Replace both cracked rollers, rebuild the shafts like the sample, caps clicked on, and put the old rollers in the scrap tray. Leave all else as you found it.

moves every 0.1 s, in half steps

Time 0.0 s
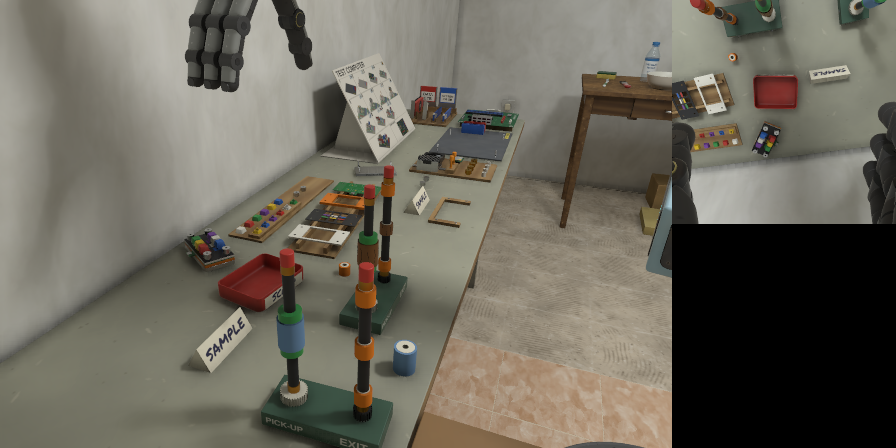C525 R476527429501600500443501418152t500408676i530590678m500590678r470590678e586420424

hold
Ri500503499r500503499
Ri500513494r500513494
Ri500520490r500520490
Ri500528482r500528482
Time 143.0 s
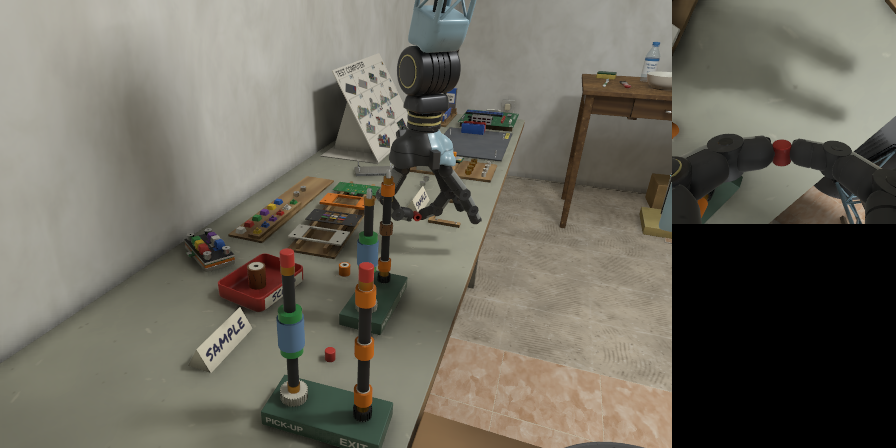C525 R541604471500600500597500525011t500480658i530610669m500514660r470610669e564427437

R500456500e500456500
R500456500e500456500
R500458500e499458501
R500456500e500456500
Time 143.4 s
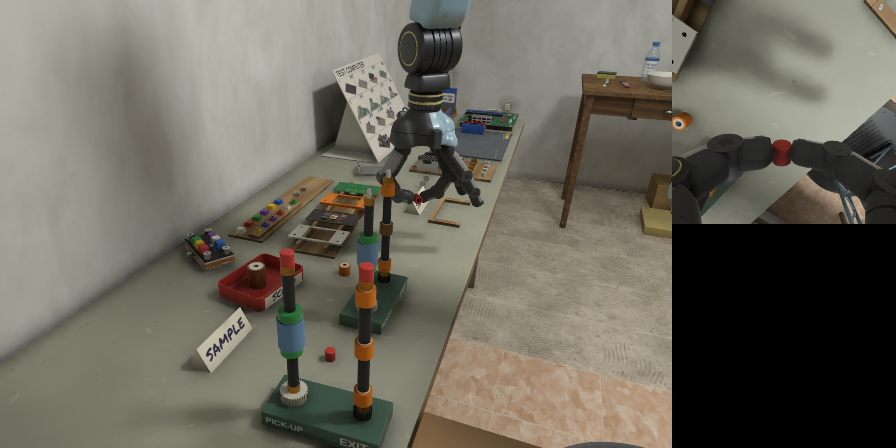C525 R541595470500600500597500525011t500480658i530610669m500514660r470610669e563418437

R500458500e500456500
R501458501e500458500
R500460500e499458501
R500456500e500456500
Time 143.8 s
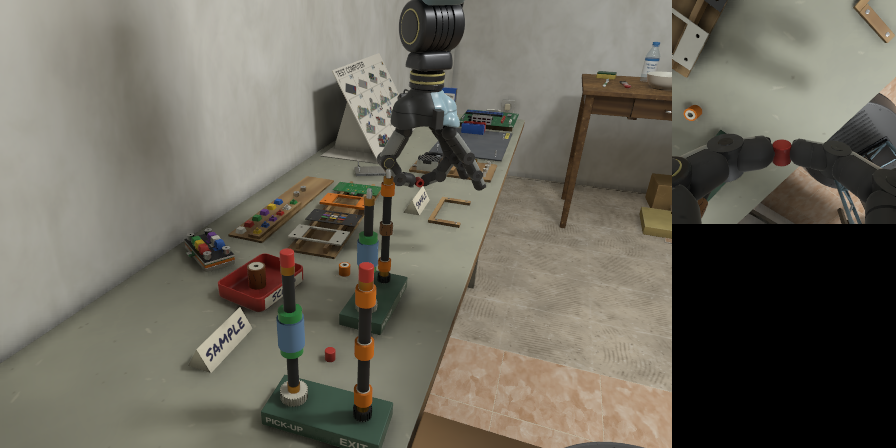C525 R541586470500600500597500525011t500480658i530610669m500514660r470610669e563409437

R500456500e500456500
R500456500e500456500
R500456500e500456500
R500458500e499456501
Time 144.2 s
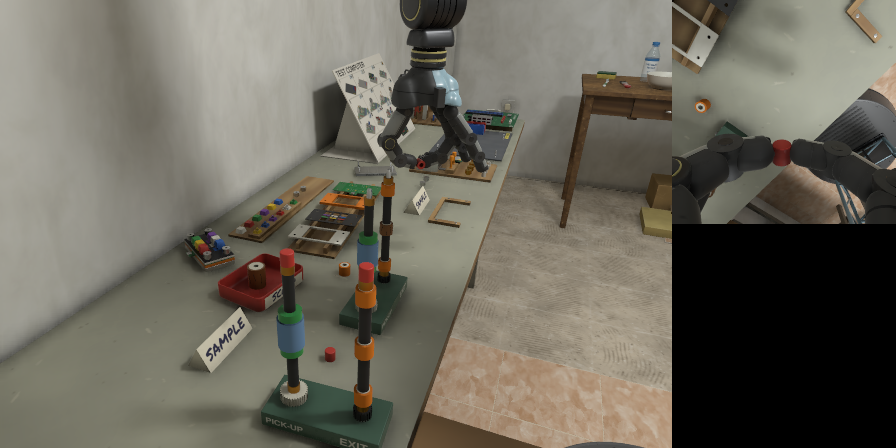C525 R541577471500600500597500525011t500480658i530610669m500514660r470610669e563400437

R500454500e500454500
R500456500e500456500
R500456500e501456499
R503460500e499460501
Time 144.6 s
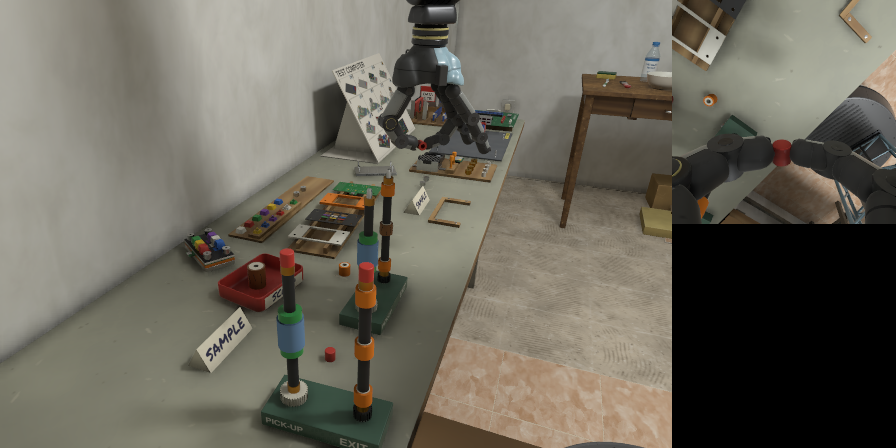C525 R541569470500600500597500525011t500480658i530610669m500514660r470610669e564392437

R500456500e500456500
R500456500e500456500
R500458500e499458501
R500466500e496462507
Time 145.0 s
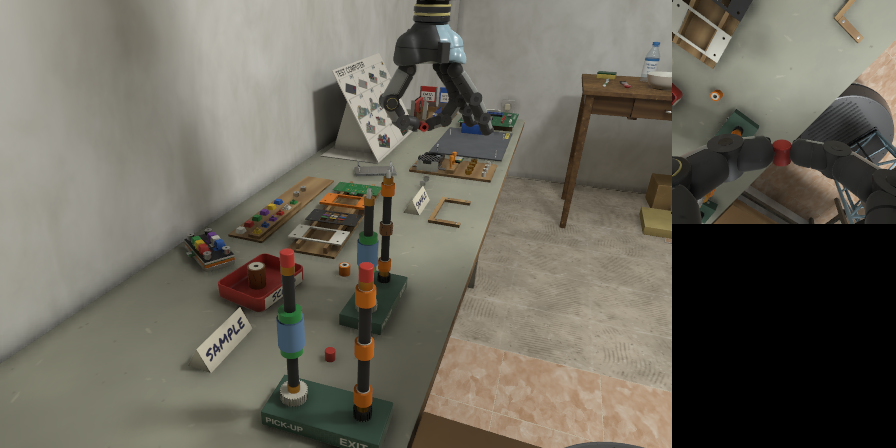C525 R541560470500600500597500525011t500480658i530610669m500514660r470610669e563383437

R500474500e494470509
R501484501e497482506
hold
R500498500
hold
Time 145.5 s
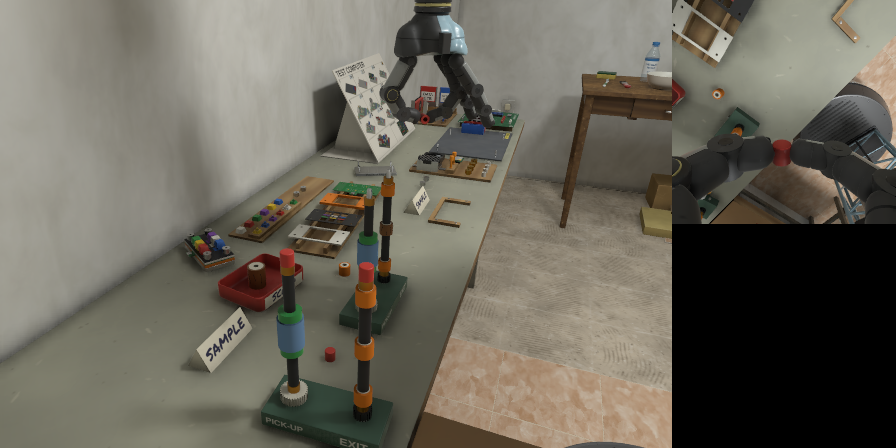C525 R541558470500600500597500525011t500480658i530610669m500514660r470610669e563379438

hold
R491492486504494501500
R480486469509490503500
R470480454514488503500
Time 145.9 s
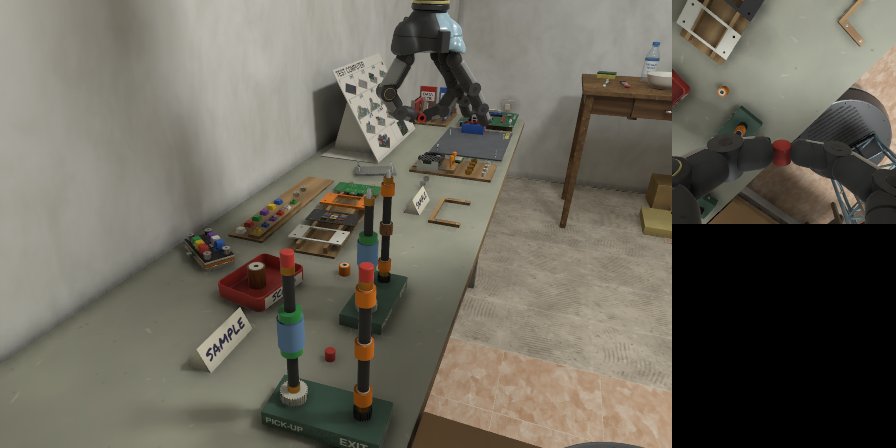C525 R539556467499600503596500529011t500480658i530610669m500514660r470610669e563378434

R467480445517486503500
R463478444517484503500
R464478445516484504500
R467478448516486504500
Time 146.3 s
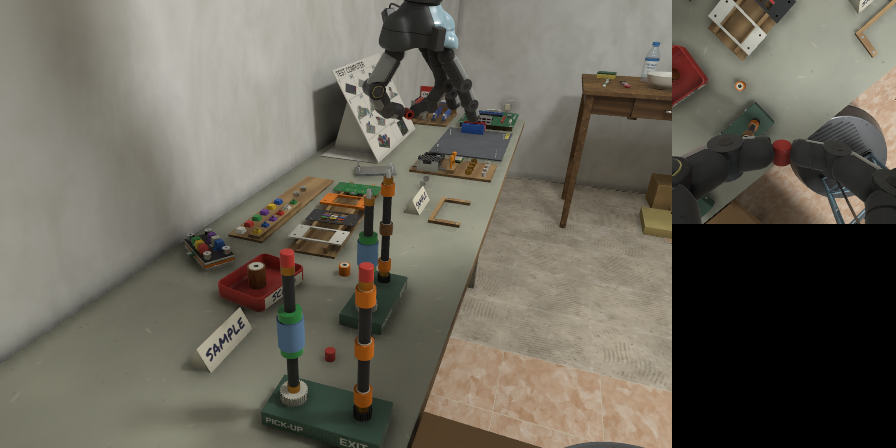C525 R531551456495599514592499539011t500480658i530610669m500514660r470610669e560375416

R468480449516486504500
R468482452516486504500
R471486452517486503500
R473488454517486503500
